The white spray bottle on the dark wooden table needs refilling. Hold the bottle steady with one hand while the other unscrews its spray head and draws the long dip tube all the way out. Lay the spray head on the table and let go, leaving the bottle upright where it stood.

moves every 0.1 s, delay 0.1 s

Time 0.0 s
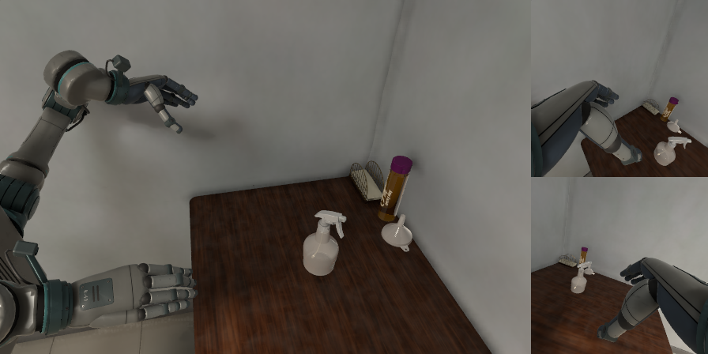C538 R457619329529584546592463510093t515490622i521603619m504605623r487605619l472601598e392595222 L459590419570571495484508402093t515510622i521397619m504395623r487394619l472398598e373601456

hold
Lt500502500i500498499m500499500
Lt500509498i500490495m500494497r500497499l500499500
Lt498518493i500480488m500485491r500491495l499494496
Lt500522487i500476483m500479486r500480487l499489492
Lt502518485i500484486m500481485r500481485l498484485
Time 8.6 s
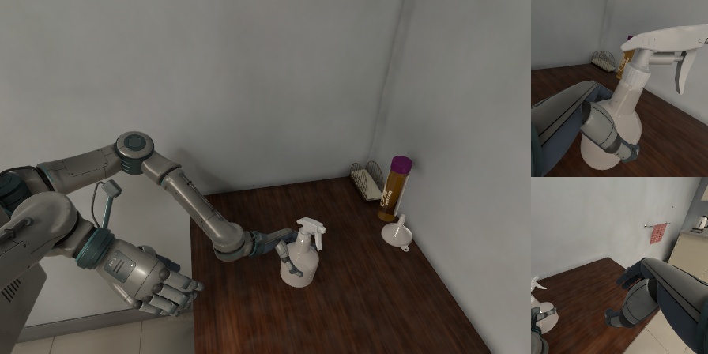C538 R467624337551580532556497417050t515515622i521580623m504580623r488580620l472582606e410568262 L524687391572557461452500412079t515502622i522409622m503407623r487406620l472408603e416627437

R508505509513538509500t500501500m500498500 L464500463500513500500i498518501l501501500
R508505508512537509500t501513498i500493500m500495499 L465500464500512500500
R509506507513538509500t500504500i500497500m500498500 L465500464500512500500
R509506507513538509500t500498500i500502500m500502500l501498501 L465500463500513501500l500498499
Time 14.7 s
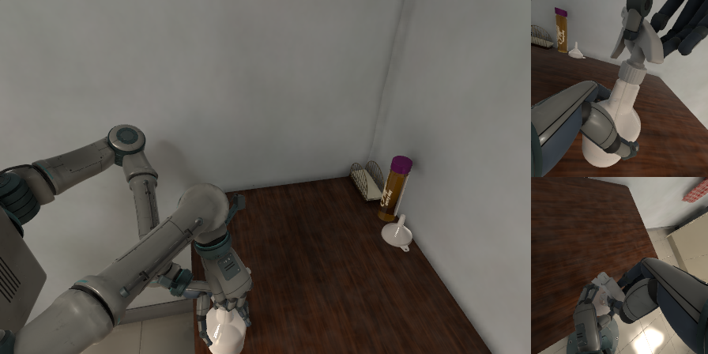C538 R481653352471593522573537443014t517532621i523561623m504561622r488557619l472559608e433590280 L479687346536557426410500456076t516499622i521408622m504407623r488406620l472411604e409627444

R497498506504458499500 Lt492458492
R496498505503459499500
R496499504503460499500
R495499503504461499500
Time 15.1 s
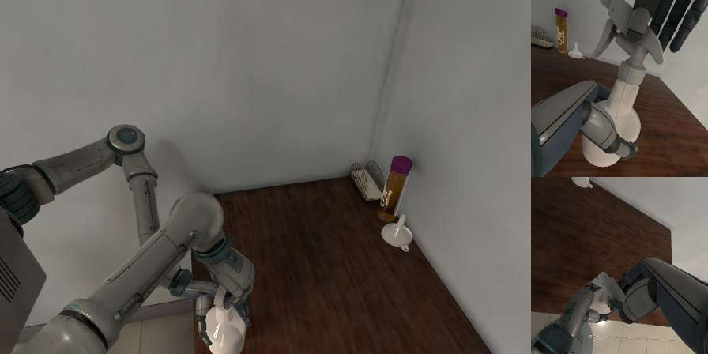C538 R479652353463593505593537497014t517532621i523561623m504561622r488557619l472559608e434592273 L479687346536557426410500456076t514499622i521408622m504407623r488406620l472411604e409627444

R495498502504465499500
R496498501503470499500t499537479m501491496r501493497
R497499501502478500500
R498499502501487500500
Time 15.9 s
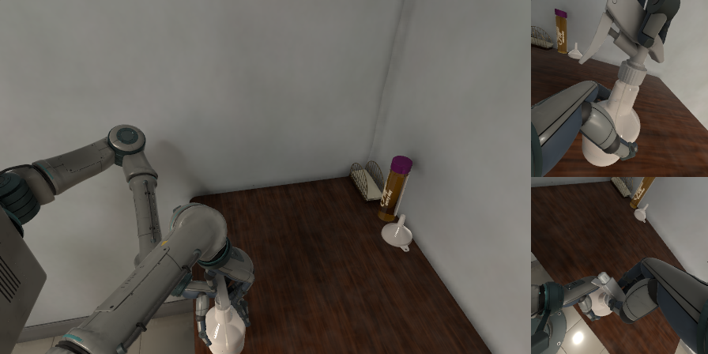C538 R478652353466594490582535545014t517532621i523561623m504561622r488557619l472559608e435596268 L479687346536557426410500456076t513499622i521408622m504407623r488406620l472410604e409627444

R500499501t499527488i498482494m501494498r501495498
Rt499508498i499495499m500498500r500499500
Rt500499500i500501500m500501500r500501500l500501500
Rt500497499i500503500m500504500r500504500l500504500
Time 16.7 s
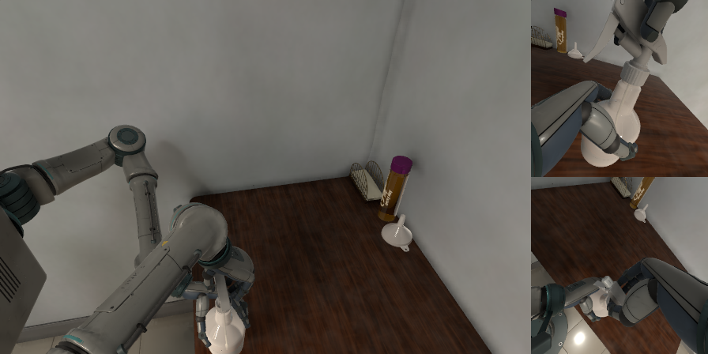C538 R478652353466593491582535545030t516525621i522570623m503569622r488567619l473567608e435596268 L479687346536557426410500456076t513500622i522409622m505407623r488406620l473410604e410627443

R500499500t499497501i499503500m500504501r500506501l500508500
R500494500
R500487500500501500500t499493500i500508500m500508500r500508500l500509499
R501479500500506500500r500506500l500507499
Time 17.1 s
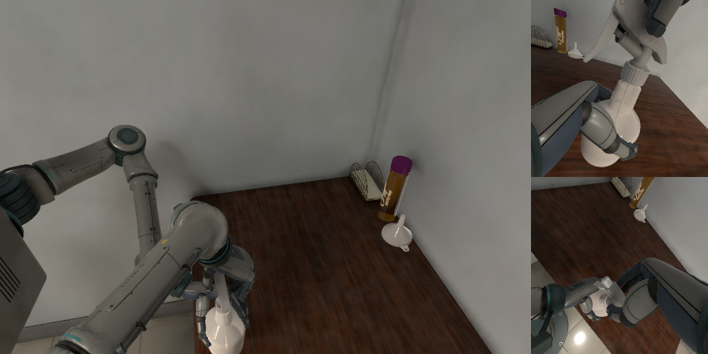C538 R478649353465593491583535544037t515521622i521574623m503574623r488574620l473576607e434595268 L479687346536557426410500456076t513500622i522409622m505407623r488406620l473410604e410627443

R502474499499515500500
R504478499498532500500t500498500i500502500 Lt499458493m501522498r500509501
R504486498498547500500
R504493497498553499500
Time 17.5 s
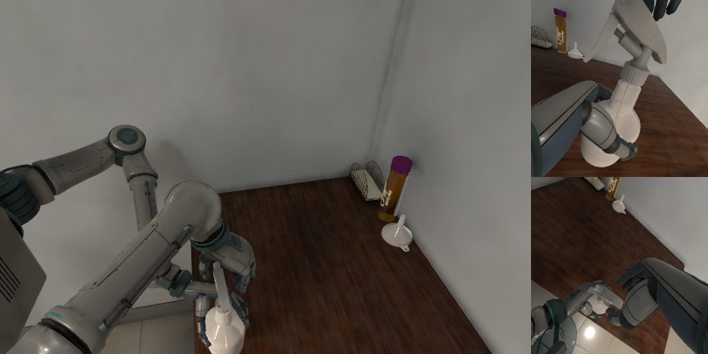C538 R479641353464593505593536504046t515517622i521578623m503578623r488578620l473580607e431588272 L479687346536557426410500456076t514500622i522409622m504407623r488406620l472410604e410627443

R503497497498555499500
R502500496498555499500
R501501495498554499500
R500500495498554500500 Lt500458493m502523498l500503501
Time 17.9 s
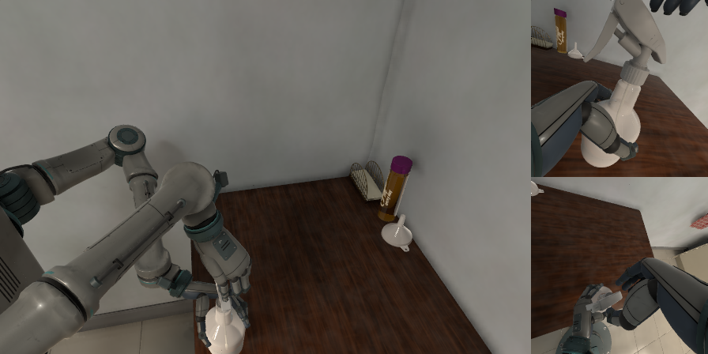C538 R481640351482594528559533427046t515517622i521578623m503578623r488578620l473580607e429583281 L479687346536557426410500456077t514500622i522409622m504407623r487406620l472410604e410627443

R499500496498555500500
R498501496498554500500
R498501496498554499500
R497500496498555499500
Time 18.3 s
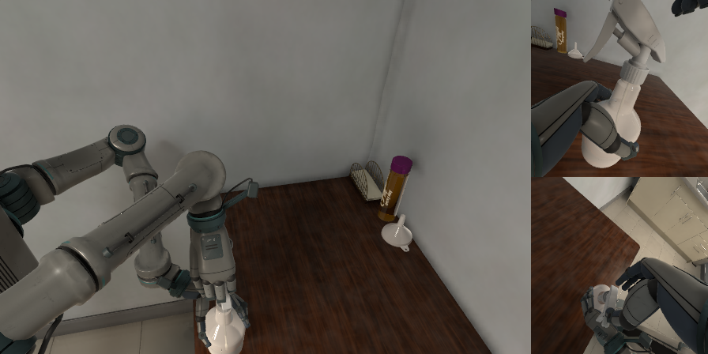C538 R481640350504595531496531405046t515517622i521578623m503578623r488578620l473580607e429583291 L479687346536557426410500456077t516500623i522409622m504407624r487407620l472411604e410627443

R496500497498554500500
R496500498498554500500
R495501499498555500500
R496501500498553499500
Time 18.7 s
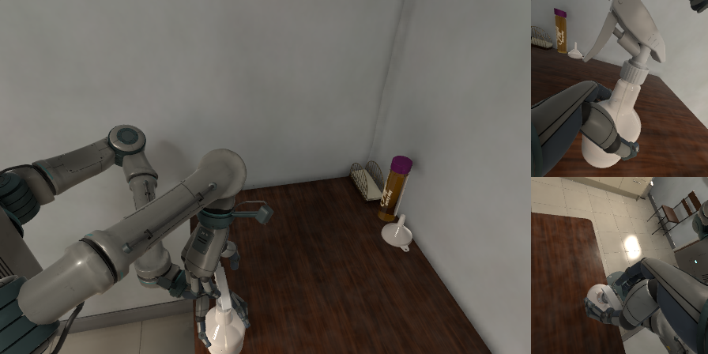C538 R480640349524596515427528437046t515517622i521578623m503578623r488578620l473580607e431588296 L479687346536557426410500456077t516500623i522409622m504407624r487407620l472411604e410627443

R496501501498554499500
R496501502499555499500 Lt497457493l501503501
R496501502499554499500
R497500503499555500500
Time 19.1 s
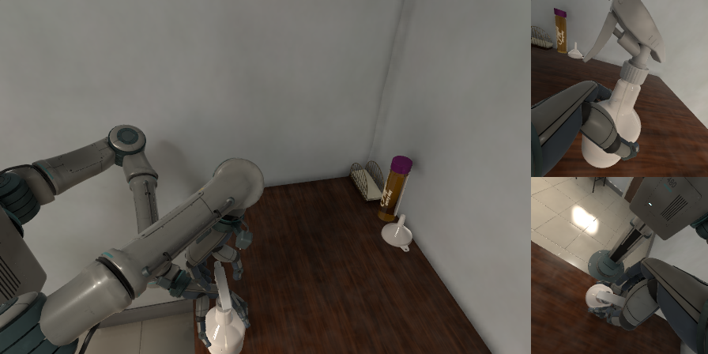C538 R478640349527596490404528508046t515517622i521578623m503578623r488578620l473580607e435594292 L479687346536557426410500456077t515500623i522409622m504407624r487407620l472411604e410627443

R497500504499556500500
R498500504498555500500e507516474
R500500504498556499500r499500500
R501500504499555499500
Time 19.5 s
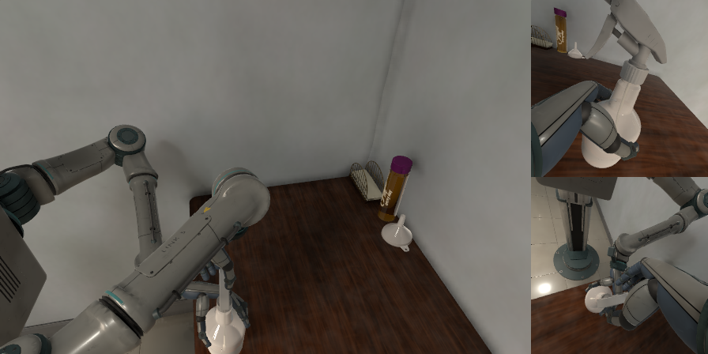C538 R477640350510595470440530574046t515517622i521578623m503578623r488579620l473580607e438600282 L479687346536557426410500456077t516500623i521409622m504407624r487407620l472411604e410627443

R501500505499555499500
R502500504499556499500
R503500504499556499500
R504499503499555500500
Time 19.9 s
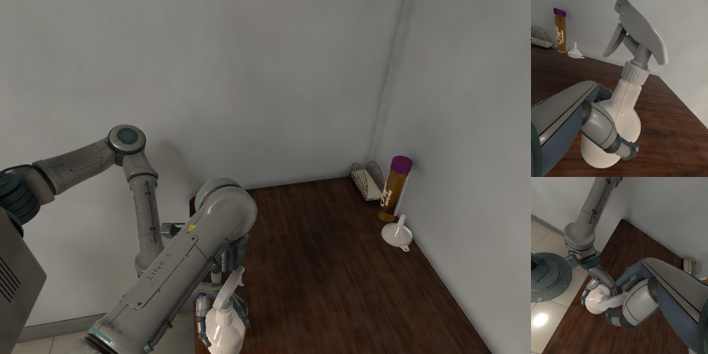C538 R477640352485594469514533593046t515517622i521578623m503578623r487579620l473580607e438602272 L479687346536557426410500457077t515500623i521409622m504407624r487407620l472411604e410627443

R504499502499550500500
R502500501499535500500
R501500501500521500500
R500501502499513500500e503509500
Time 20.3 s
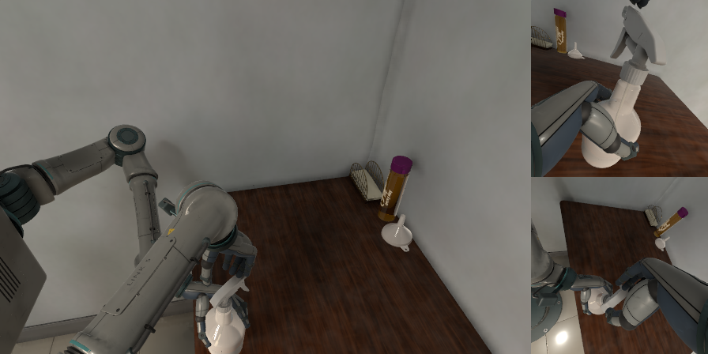C538 R478640352471594480560534572046t515517622i521578623m503578623r487579620l473580607e437601269 L479687346536557426410500456077t515500623i521409622m504407624r487407620l472411604e410627443

R499501502499511500500e511537503 Lt496457492r502508501l502503501
R501501500499511500500e513548507
R503501498500512500500e509539509
R501500500499512500500e505532510
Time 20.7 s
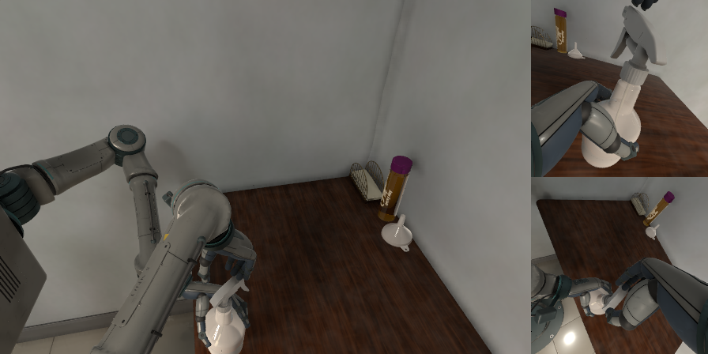C538 R478640353468594485572534560046t515517622i521578623m503578623r487578620l473580607e441616271 L479687346536557426410500456076t515500622i522409622m504407624r488407621l473411604e410627443

R500500500499514500500e505532514
R500500500499516500500e503528515 Le500500499
R501501500499510500500
R501501500499504500500
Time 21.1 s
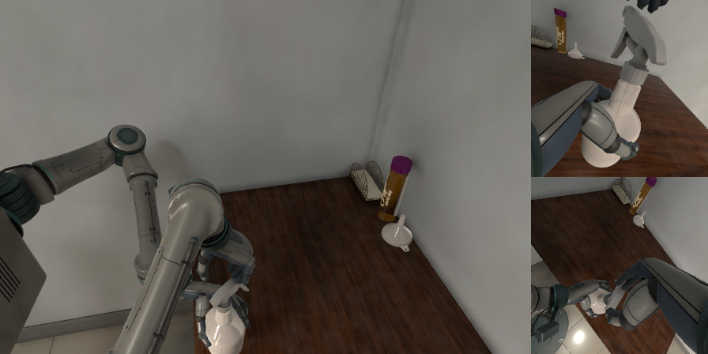C538 R478640353465593491582535545046t515517622i521578623m503578623r487578620l473580607e442627276 L479687346536557426410500456076t515500622i522409622m504407624r488407621l473411604e410627443

hold
hold
R500499500500500500500 L500500500500496500500
R500499500500502500500e500503502 L500500500501492500500
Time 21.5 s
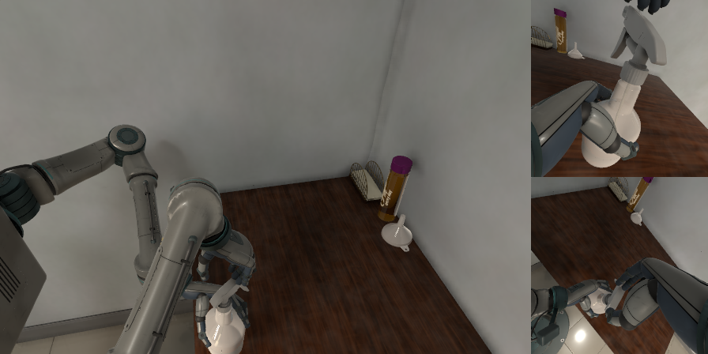C538 R478640353465593491583535544046t515517622i521578623m503578623r487578620l473580607e442627276 L479687346537557427411500454076t515500622i522409622m504407624r488407621l473411604e410627443

R501497500500503500500e500504504 L500500499501486500500
R501496500500504500500e500502504 L501499499501482500500e518504483
R501496500500505500500e500501503 L501500499501478499500
R501497500500506500500e501502506 L501501500501475499500
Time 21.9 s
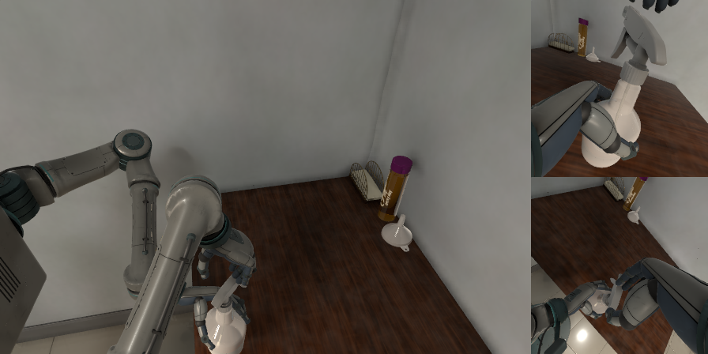C538 R479638353465593493586535538046t515517622i521578623m503578623r487578620l473580607e442628277 L480687347558558442429502430076t515499622i522409622m504407624r488407621l473411604e418628436

R501498500499506500500 L501500499501474499500
R501500500499506500500e500504505 L501500499501475500500
R501499500500506500500 L501499499501475500500
R500500500500506500500 L501500500501474500500
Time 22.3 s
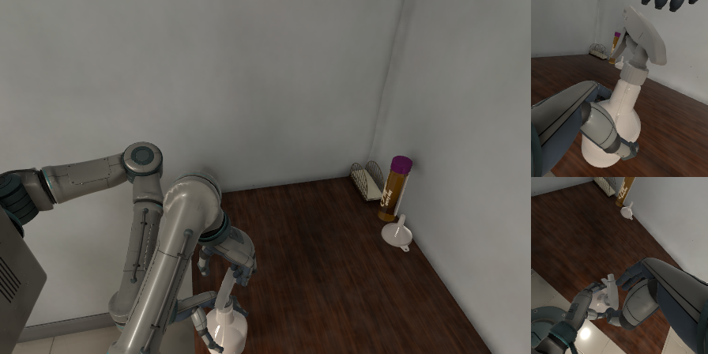C538 R479638353464593496588535531046t515517622i521578623m503578623r487578620l473580607e442629279 L481687348573559464454503411076t515499622i522409622m504407624r488407621l473411604e428627419

R500500500499505500500 L501500500502475499500
R501501500499504500500 L501500500502477499500
R501500500500503500500 L501500500501480500500
R500500500500503500500 L501500500501483500500
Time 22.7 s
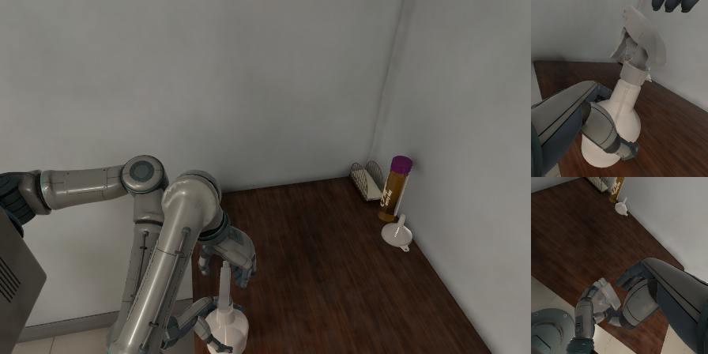C538 R479638353464593497590536525046t515517622i521578623m503578623r487578620l473580607e442630280 L482687349581558493487505401076t515499622i522409622m504407624r488407621l473411604e434624401

R500500500500503500500 L500499500501487500500
L500499500500491500500
L500500500
hold
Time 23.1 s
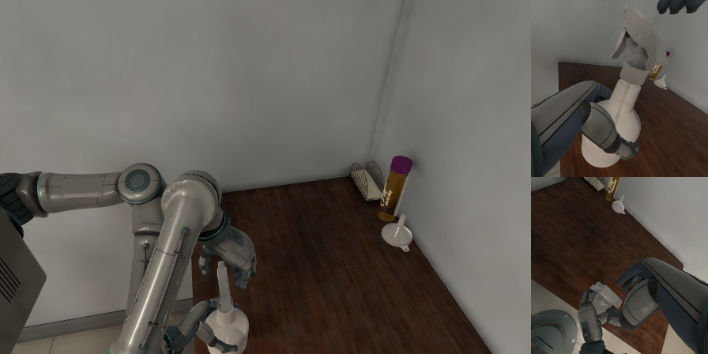C538 R479638353464593498591536522046t515517622i521578623m503578623r487578620l473580607e442630281 L482687349581558504501506400076t515499622i522409622m504407624r488407621l473411604e435623395

hold
hold
R500505499
R501511498
R501518498
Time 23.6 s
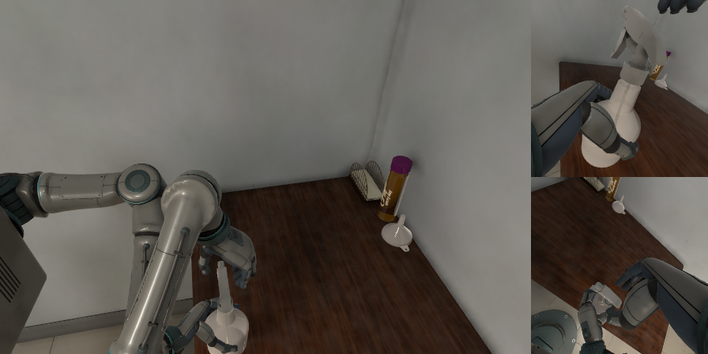C538 R479639353464593498591536522046t515517622i521578623m503578623r487578620l473580607e442632281 L482687349581558504501506400076t515499622i522409622m504407624r488407621l473411604e435623395

R500523499500499500500r500497500l500497501
R499523500t501510499i500494500m501498500
R499519500t500504500i500495500m501496500r500495500l500496501
R499514500t500504500i500495500m500496500r500495500l500495501
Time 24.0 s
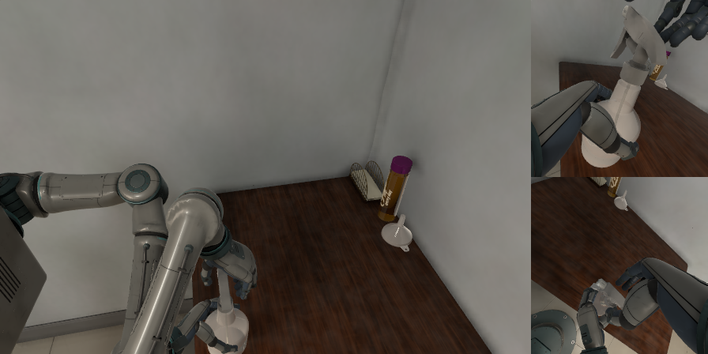C538 R480649353464593498590536523037t515522621i521574623m504576623r487575620l473577607e441640280 L482687349581558504501506400076t515499622i522409622m504407624r488407621l473411604e435623395

R499510500t500502500i500496500m500496500r500494500l500495500
Rt500503500i500496500m500496500r500494500l500495500
Ri500496500m500496500r500494500l500495500
R500500500t500503500i500496500m500496500r500494500l500493500
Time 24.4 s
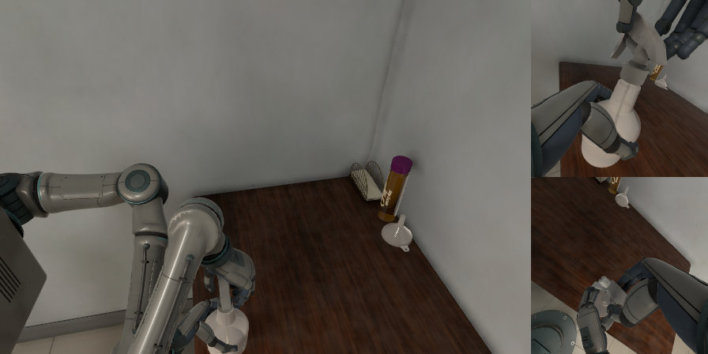C538 R479652352464593498591536523030t515524622i521569623m504571623r487568620l472571608e440642280 L482687349581558504501506400076t515499622i522409622m504407624r488407621l473411604e435623395

Rt500503500i500496500m500496500r500494500l500494500
Rt500503500i500495500m500496500r500494500l500495500
Rt500504500i500495499m500496500r500494500l500496500
Ri500495499m500496500r501500500l500496500
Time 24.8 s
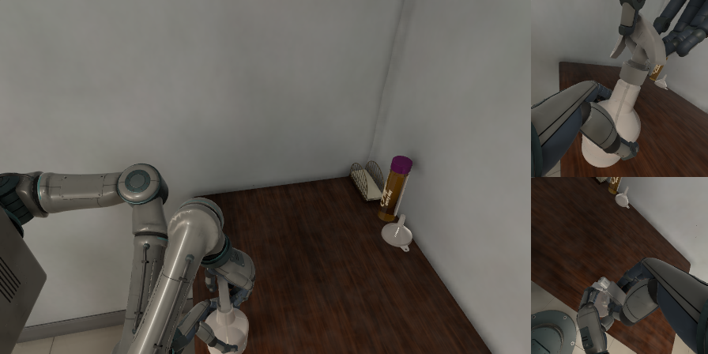C538 R479652352464593498591536523023t515527622i521564623m504566623r487562620l472564608e440642280 L482687349581558504501506400076t515499622i522409622m504407624r488407621l472411604e435623395

Rt500504500i500496499m500496500l500496500
Rt500499500i500501500m500496500l500496500
Rt500502500i500503501m499500500r500498499l500501500
Rt501518493i499494498m500496498r500496499l500502500
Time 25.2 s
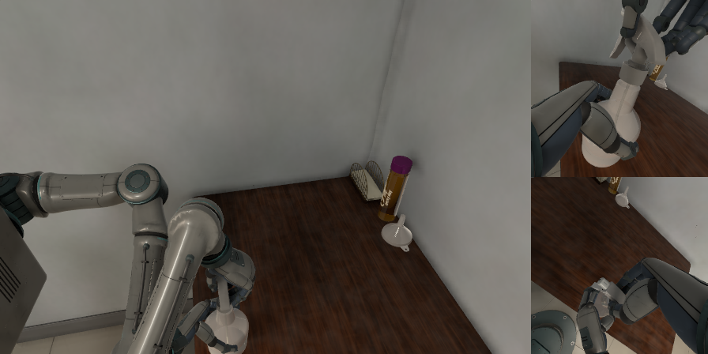C538 R479652352464593498591536523019t515528622i521562622m504563623r488563620l472559608e440642280 L482687349581558504501506400076t515499622i522409622m504407624r488406621l472411604e435623395

Rt504533485i499484495m501492496r500495498
Rt505538479i499479493m501487495r500493498
R500500500500499500500i499480493m501487495
R499500500500494500500i499478492m500486494l500498500
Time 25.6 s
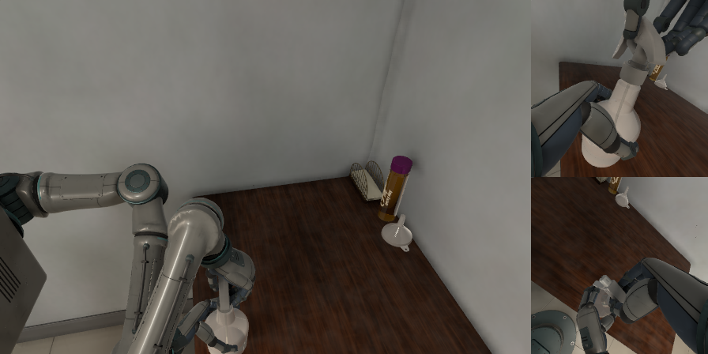C538 R479652352464593498591536523014t516533621i521562622m504563623r487561619l472562608e440643280 L482687349581558504501506400076t515499622i522409622m504407624r488406621l472411604e435623395

R498500500501488500500r501494498
R498499500501481501500 L500500500500501500500
R497499500501474501500e498506502 L500500500500503500500
R496499500502467500500 L501500501500505501500
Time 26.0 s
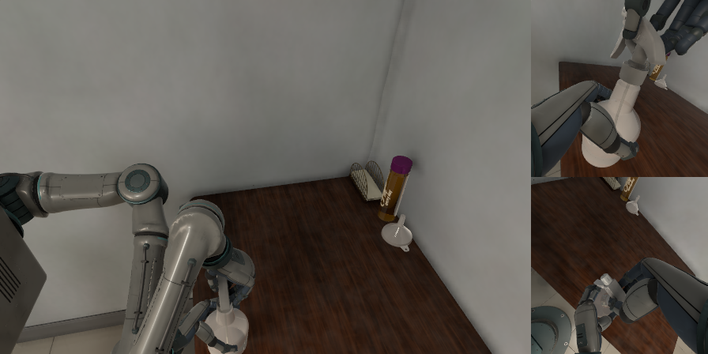C538 R479652352466593489580535548014t518533621i521562622m503562622r488559619l472560608e440644280 L482687349581558502499506400076t515499622i522409622m504407624r488407621l472411604e435623396

R495500499503461500500 L500501501500507501500
R496500498502459500500t502536480e501494495 L500500500500509500500
R496499497502458500500e503487494 L500500500499511500500
R497499496503457500500e503486495 L500500500499514500500
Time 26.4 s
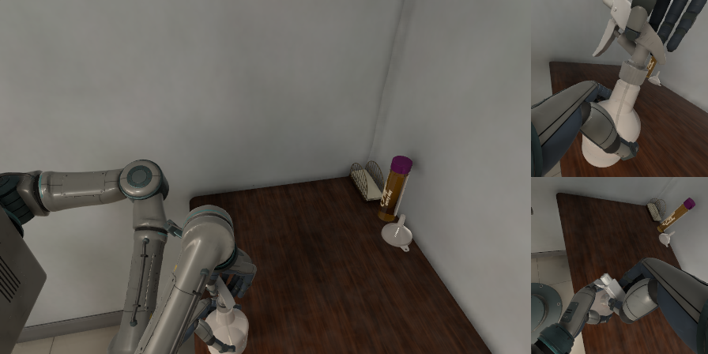C538 R477652351476594476545533583013t518534621i521562622m503562622r488559619l472560608e440642279 L482687349581558494488506401076t515499622i522409622m504407624r488406621l472411604e434624402

R497500496503457500500 L500500500499515500500e493508529
R498500495502457499500t501535480 L500500500499516501500
R498500495502457499500 L499500500499518501500t498458492m501522497r500508501l500504501
R499499495502458500500 L499499500498519500500
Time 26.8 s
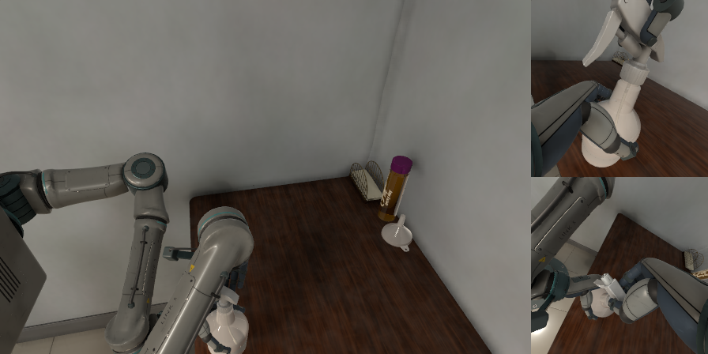C538 R477652349495595470486529595013t517534621i521562622m503562622r488559619l472560608e442635279 L482687348577559475466504406076t515499622i522409622m505407624r488406621l473411604e430626414

R500500495503457500500 L499499500498519500500
R501500495503457499500 L499499501499518500500t498458493l501500500
R502500495502457499500 L499500501499519500500
R503500495502458499500t500535480 L499500500498519501500
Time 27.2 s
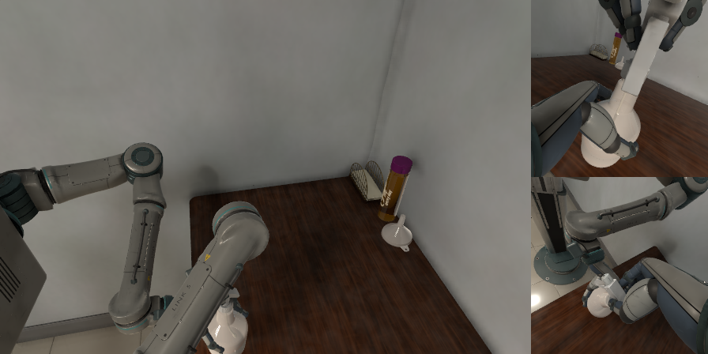C538 R477651347513596477431525568013t517534621i521562622m503562622r488559619l472560608e442625281 L481687347567558454441503419076t515499623i522409622m504407624r487406621l472410604e423628428

R504500496502457499500 L499499500498518501500i498516501l501502501
R505499496502456499500 L499499500499517500500
R505499497502456499500 L499499500499516500500l500504501
R505499497502457499500 L499500500499515500500
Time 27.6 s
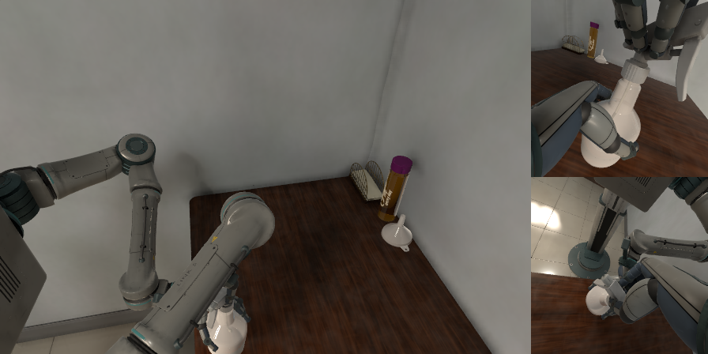C538 R479651346523597493404524515014t517533621i521562622m503562622r488559619l472560608e442614285 L480687346552558437423501437076t516499623i522409622m504407624r487406621l472410604e415628438

R505499498502457499500 L499500501499513500500
R506499499503457499500 L499500501499511500500t496458492l501500500
R506499501503456499500 L500500500500509500500l501499500e490502509
R505499501502457499500 L500501500500507500500
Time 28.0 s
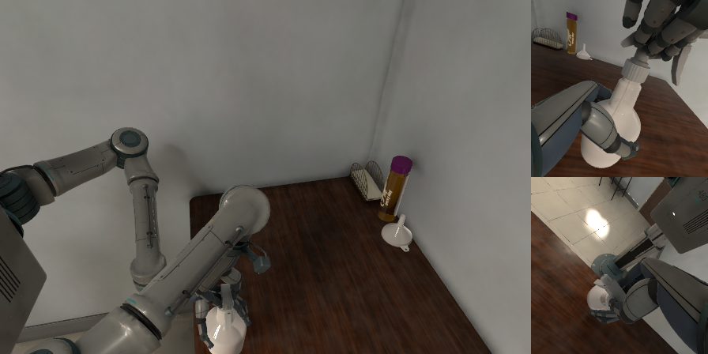C538 R481651346522597513414526456014t517533621i521562622m503562622r488559619l472560608e440605289 L480687346540557428412500452076t516499623i522409622m504407624r487406621l472410604e410628443

R505499502502457499500 L499501500500504500500l500502501
R505499503502456499500t499535481m502486494 L499500500500502500500l500504501
R504499504503457499500
R504499504503456499500
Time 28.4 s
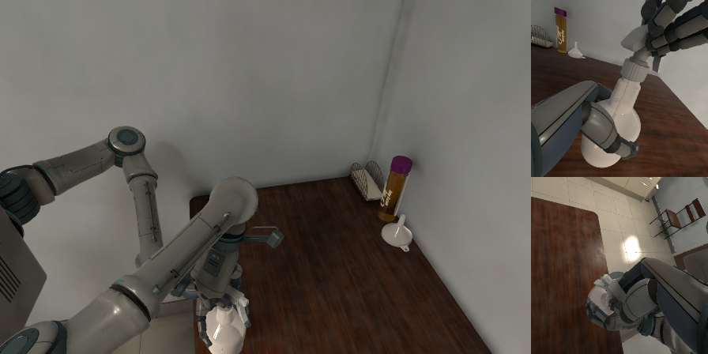C538 R483652348510596527458529414014t516533621i521562622m504562622r488559619l472560608e438599289 L479687346535557426410499457076t516499623i522408622m504407624r487406621l472411604e409628444

R503499504503457499500e500496489 Ll501500500
R502498505503457499500e500498486 Ll501499500
R501499505503457499500
R501499505502457499500 Lt495459492r502508501l500502501
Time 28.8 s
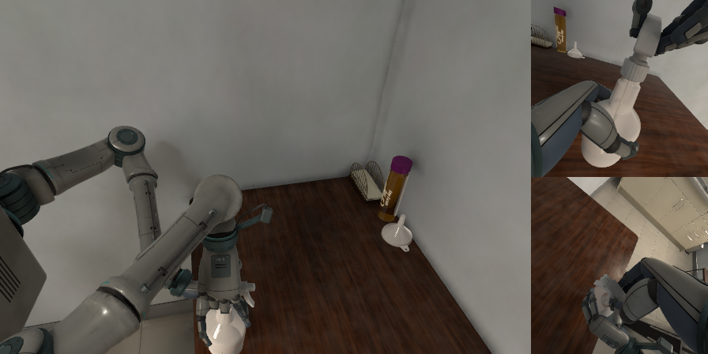C538 R483652350491594532518533407014t516533621i521562622m504562622r488559619l472560608e437598284 L479687346536557426410499457076t516499623i522408622m504407624r487406621l472409604e409628444

R500498505502457499500 Ll500504501
R499498505503457499500 Ll500505502
R498499504503458500500
R497499504503458500500 Ll501502501
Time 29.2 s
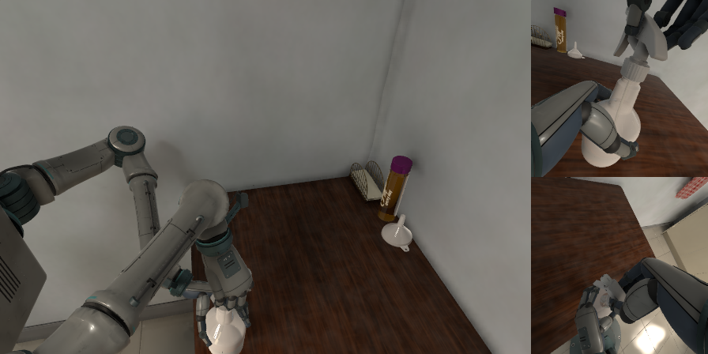C538 R482651352473593524570536439014t516533621i521562622m504562622r488559619l472560608e437598277 L479687346536557426410500457076t515499623i522409622m504407624r488406621l472410604e409628444

R497498504503457499500 Ll501505501
R496497503503457499500e501509483
R496495502503459499500e502510487 Ll501504501
R497493501502463500500 Lr501509501l501500500
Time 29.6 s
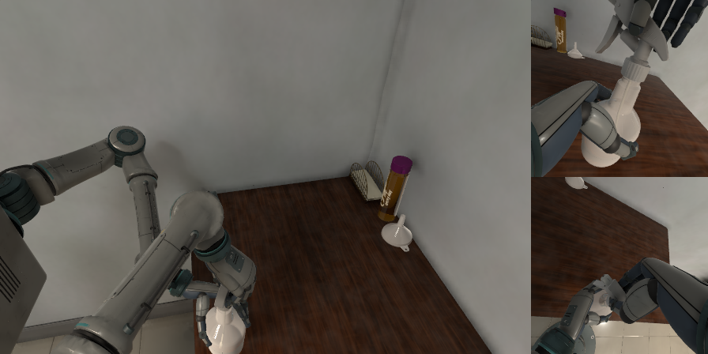C538 R480651352464593507593537494014t516533621i521562622m504563623r488560619l472560608e437601270 L479687346536557426410500457076t515499623i522409622m504407623r488406621l472411604e409628444

R498491501502469500500
R498494501502476500500 L501500500
R498498500501484500500
R499499499500492500500
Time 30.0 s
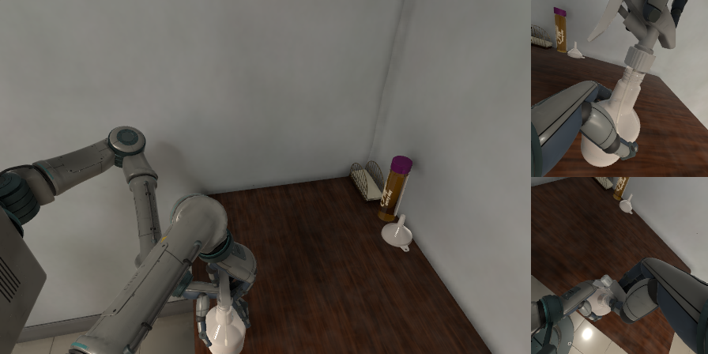C538 R479648352464593493586536537014t516533621i521561622m504563623r488560619l472560608e437602268 L479687346536557426410500457076t514499622i522409622m504407623r488405621l473409604e409628444

R500500500500498500500
R500500500 Lt498459493m502523498l500502501
hold
R500499500 Lr501509501l500503501
R500493500 Li497516501l500505502
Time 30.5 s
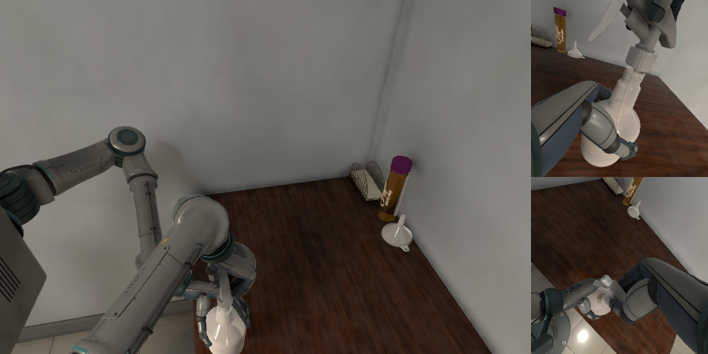C538 R479648352464593493585536538014t516533621i521561622m504563623r488560619l472560608e437602268 L479687346536557426410500457076t514499623i522409622m504407624r488405621l472409604e409628444

R500486500
R501476500500503500500
R503469500500506500500 Ll501505502
R504461500499509500500
